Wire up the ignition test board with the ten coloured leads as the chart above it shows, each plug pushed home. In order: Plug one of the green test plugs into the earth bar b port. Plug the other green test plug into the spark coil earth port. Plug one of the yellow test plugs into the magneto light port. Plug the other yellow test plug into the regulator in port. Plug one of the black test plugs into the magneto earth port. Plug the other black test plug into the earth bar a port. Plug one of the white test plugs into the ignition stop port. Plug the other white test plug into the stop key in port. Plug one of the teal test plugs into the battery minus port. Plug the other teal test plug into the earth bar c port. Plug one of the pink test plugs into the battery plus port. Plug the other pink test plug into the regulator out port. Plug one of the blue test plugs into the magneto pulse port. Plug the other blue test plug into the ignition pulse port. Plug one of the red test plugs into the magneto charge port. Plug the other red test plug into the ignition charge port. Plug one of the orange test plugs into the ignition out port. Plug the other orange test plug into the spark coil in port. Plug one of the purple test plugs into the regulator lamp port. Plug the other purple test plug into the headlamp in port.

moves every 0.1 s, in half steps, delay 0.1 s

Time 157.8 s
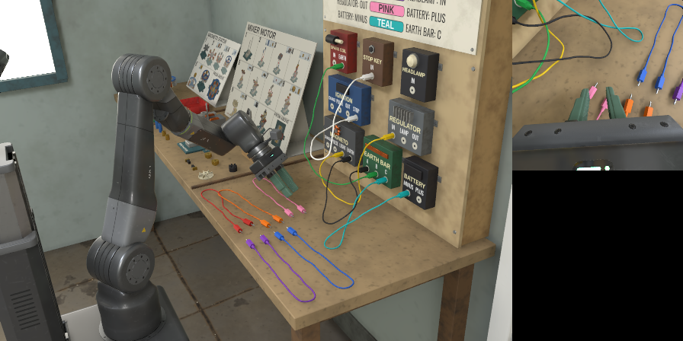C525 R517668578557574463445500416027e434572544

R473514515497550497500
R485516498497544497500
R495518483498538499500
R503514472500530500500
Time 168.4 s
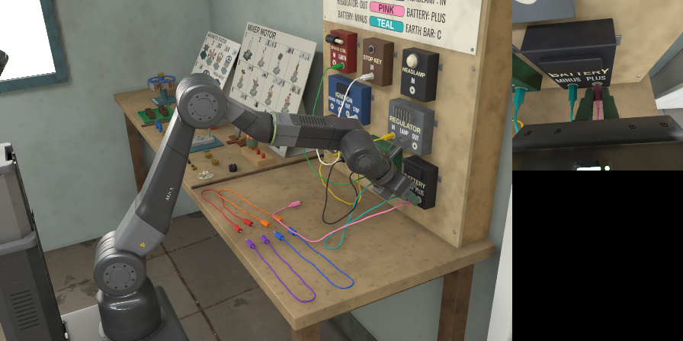C525 R591659541563571530543500410013e468581522

R519500509
R519500509
R524500512501500496500
R526500514
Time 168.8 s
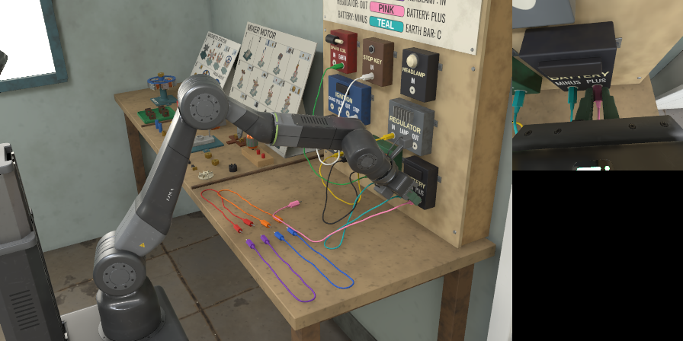C525 R592659541563572530543500410014e469582522

R526500514502500493500
hold
R502504501500500500500
hold
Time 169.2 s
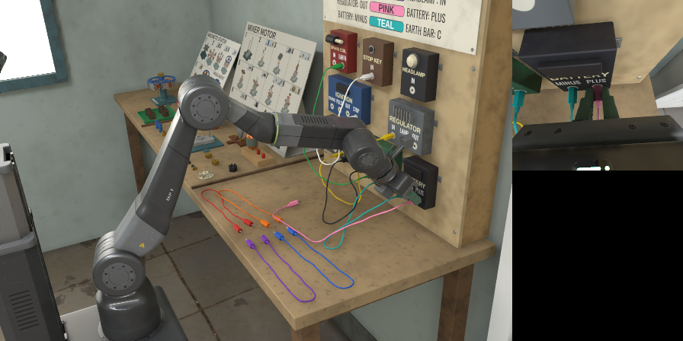C525 R592659541562573530543500410013e470582523

hold
R505504505
hold
hold
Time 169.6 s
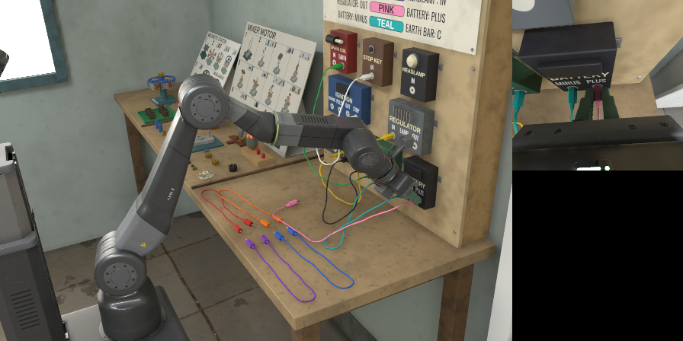C525 R592659542562573530543500410013e469582523

hold
hold
hold
hold
